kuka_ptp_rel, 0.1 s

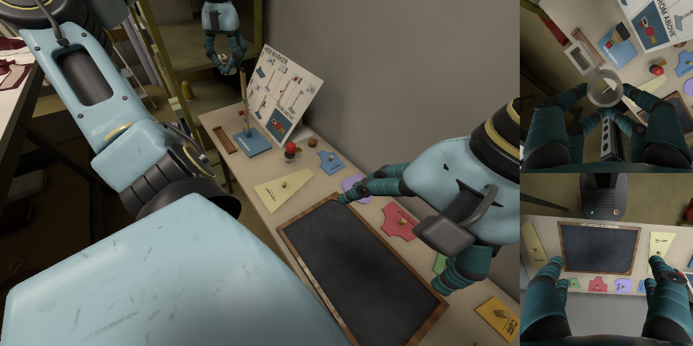R joints 120 14 -78 107 124 -98 8, 285 25 339, 0 0 -100, 0 100 0, 112, tips 19 -66 131, 19 66 131, -19 66 131, -19 -66 131. L joints 23 121 -14 86 118 -103 125, 328 556 348, -1 0 -100, 72 -70 -1, 38, tips 19 26 130, 19 -29 131, -19 -3 130, -19 6 130. Torso joints 670. Base. Camera 95 63 562, 34 49 -80, 82 -58 0

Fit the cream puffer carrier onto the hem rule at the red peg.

L: PTP_REL {A1 -6.21, A2 1.08, A3 4.11, A4 -3.03, A5 1.38, A6 0.93, A7 -0.09}
L: GRIP(23.7)
